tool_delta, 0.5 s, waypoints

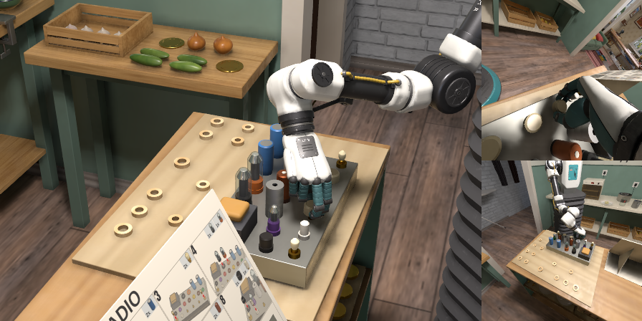R 133 792 1098, 0 100 0, 26 0 -96, 22, tips 14 28 124, 24 64 125, 7 66 125, -10 43 56, -22 42 51. Base. Camera 882, 0 53 85, 100 0 0

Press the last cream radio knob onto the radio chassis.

R502500516500499501486t504527491i497485495m499487495r500500500l501499500 B500499500
